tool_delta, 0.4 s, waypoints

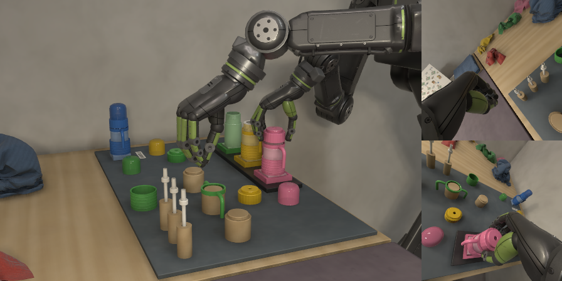R 157 336 1189, 0 100 2, -99 -1 11, 52, tips 15 14 124, 21 81 126, 3 81 125, -13 72 122, -28 75 109. L -17 254 778, 0 100 1, 98 0 19, 0, tips 15 -41 124, 22 -51 126, 4 -50 125, -12 -51 121, -28 -53 110. Base. Camera 470, 0 28 96, 100 1 0

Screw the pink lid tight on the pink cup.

R500499499500500453515t501493500i500506500m500507500r500514500l500514500 L500500500500500500501t500496499i500503499m500500500r500500500l500500500 B500500500
